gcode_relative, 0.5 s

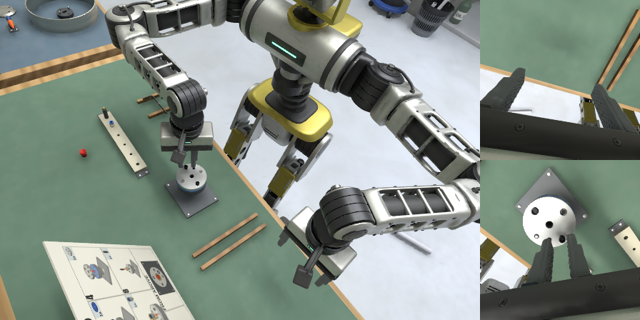R 408 -15 124, 1 1 -100, 77 -64 0, 20. L 422 331 172, 0 0 -100, -10 -100 0, 90. Base. Camera 699 308 756, -50 -31 -81, -67 73 14

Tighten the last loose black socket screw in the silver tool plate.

T1 G91 G1 X-0.3 Y-3.9 Z-17.9 A0.1 B0.1 C10.7 S19.6
